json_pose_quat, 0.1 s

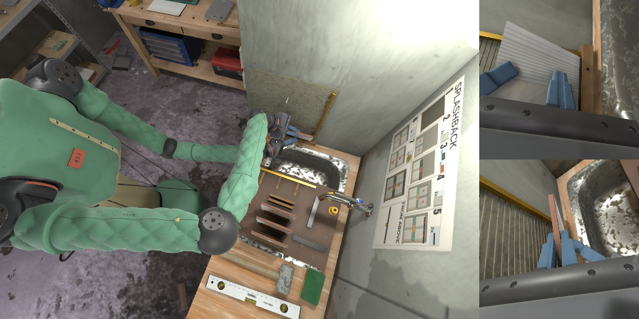R 957 67 171, 78 -13 -61, -44 -80 -39, 9. L 958 67 96, 96 27 -11, -10 -3 -99, 0. Base. Camera 735 -379 1053, -5 38 -93, 99 -12 -10
{"right": {"position": [0.957, 0.067, 0.171], "rotation": [0.077, -0.844, 0.303, -0.436], "gripper": 0.009}, "left": {"position": [0.958, 0.067, 0.096], "rotation": [0.533, -0.595, 0.448, -0.401], "gripper": 0.000}, "base": [0.000, 0.000, 0.000]}

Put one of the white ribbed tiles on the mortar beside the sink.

{"right": {"position": [0.959, 0.070, 0.171], "rotation": [0.078, -0.844, 0.303, -0.436], "gripper": 0.000}, "left": {"position": [0.962, 0.073, 0.096]}}
